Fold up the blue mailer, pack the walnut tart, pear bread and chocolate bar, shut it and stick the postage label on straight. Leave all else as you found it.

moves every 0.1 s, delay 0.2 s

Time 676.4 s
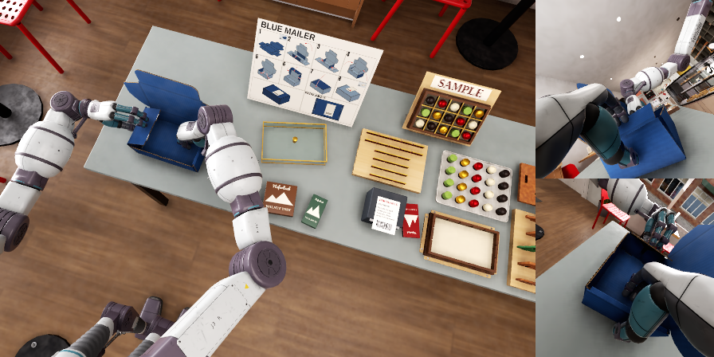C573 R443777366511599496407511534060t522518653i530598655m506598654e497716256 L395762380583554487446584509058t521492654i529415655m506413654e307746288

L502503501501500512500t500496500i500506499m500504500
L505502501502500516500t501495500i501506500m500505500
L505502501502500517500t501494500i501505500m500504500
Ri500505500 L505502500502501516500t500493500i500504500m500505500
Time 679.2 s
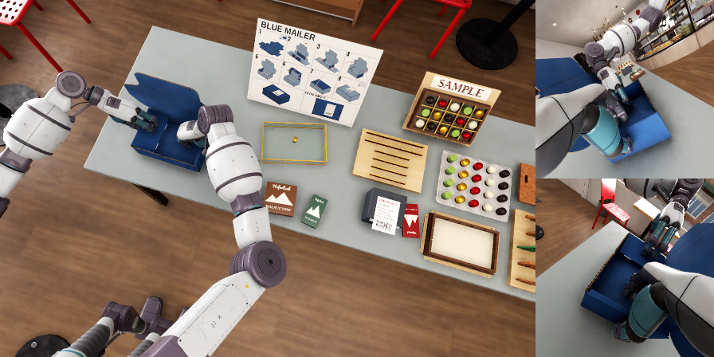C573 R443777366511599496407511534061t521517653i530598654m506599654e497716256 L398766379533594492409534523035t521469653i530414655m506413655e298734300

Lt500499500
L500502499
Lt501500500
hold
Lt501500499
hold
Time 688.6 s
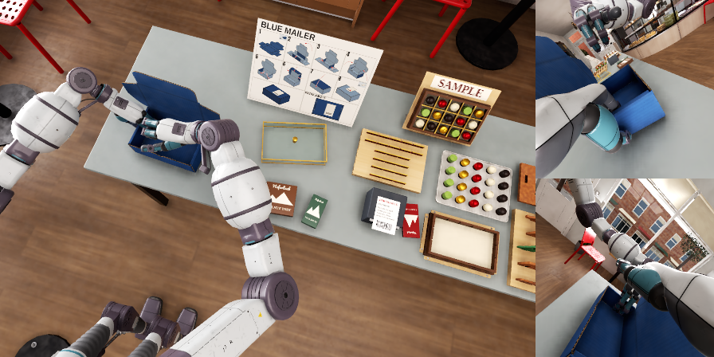C573 R427743359470592524410464526000t584619597i533603631m507608640e505723238 L395776384518598494407519532004t522454651i529430653m506428654e303729306

R483510503501499502500i499484491m500481490
R474515505501499502500i499485491m500483490 Lt502482494m500507497
R471517506501500502500i500487490m500485489
R472515506501500502500i500488489m500487488
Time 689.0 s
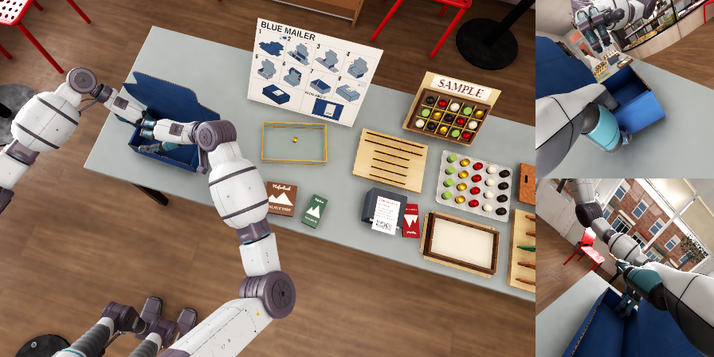C573 R420747360467591524411462525000t584618598i532584621m507587627e501726240 L395776383518598494407519532004t521454652i529430653m506429654e303729306

R473516505501500503500i500489488m500488487
R473516505501499503500i500491488m500490487
R473517506501499502500i500492488m501492486e483510506
R472516507501500502500i500492487m501492486e483509507
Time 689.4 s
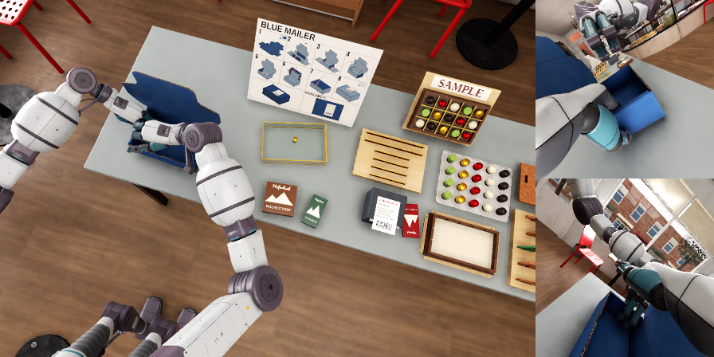C573 R409753363464590525412458524000t584618598i533572607m506573613e494731242 L395776384518598494407519532004t521454652i529430653m506429654e303729306

R473517507501500502500i500493487m501492485e482509506
R474517508502499503500i500493486m500492485e480510506
R475517509502499503500i500500501m499500500
R475519509501500503500t499501500i500501500m499500500
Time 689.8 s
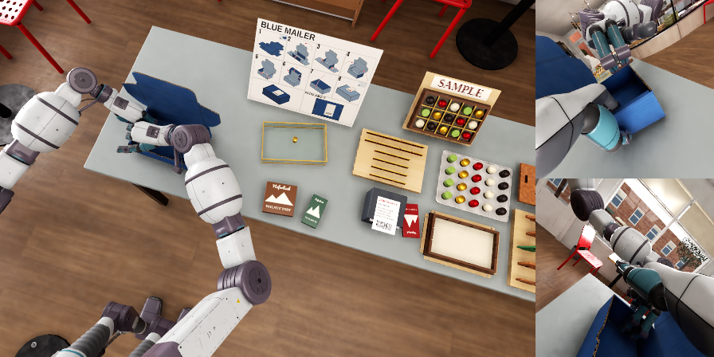C573 R397761367460588526414455522000t584618598i532562589m508562592e486735246 L395776384518598494407519532004t521454652i529430653m506429654e303729306

R475519510501500502500t497502500i500500499m500500499
R481515508501500502500t495503499i500500499m500500498
R490507504t495502499i500500498m500500498
R498502501t496502499i500500498m500500498
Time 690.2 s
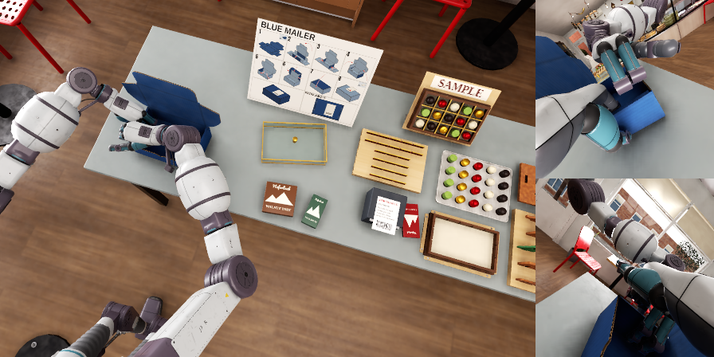C573 R388768370458587527415452521000t581619598i532562589m507563593e477739249 L395776384518598494407519532004t521454652i529430653m506429654e303729306

Rt495502499i500500498
R501500500t495502499i500500497m500499497
Rt495502499i500500497m500500497
Rm500500497
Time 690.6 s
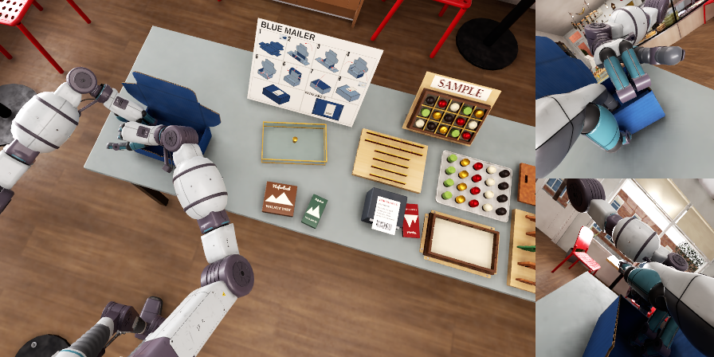C573 R387768370457586527415452521000t575622597i533563588m507563591e476739249 L395776383518598494407519532004t521454652i529430653m506429654e303729306

Rt498501500i500500497m500500497
Rt498500500i500500497m500500497
Ri500500497m500500497
Rt499500500i500500497m500500497
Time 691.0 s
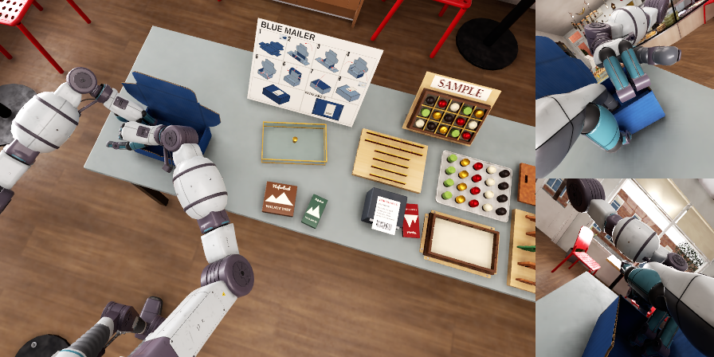C573 R387768370458586527415452522000t572623596i533563584m507563587e476739249 L395776384518598494407519532004t521454652i529430653m506429654e303729306

R500505500500501499500i500500497m500500497
R500513500500502499500i500500497m500500497
R500517500i500500497m500500497
R500514500500501500500m500500497 L500500500500500502500
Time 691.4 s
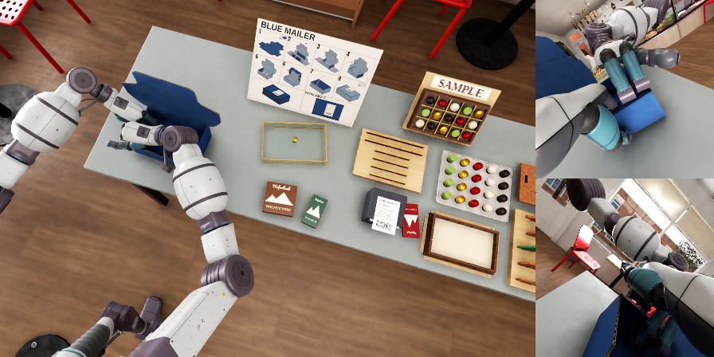C573 R387771370459587528415452523000t571623596i533563580m507563583e476740249 L395776384518598494407519532004t521454652i529430653m506429654e303729306

R500511500i500500497m500500497 L501499500501500503500
R500515499m500500497 L501499500501500503500
R501519499 L501499500501500502500
R501523500i500500497m500500497 L501499501501500503500
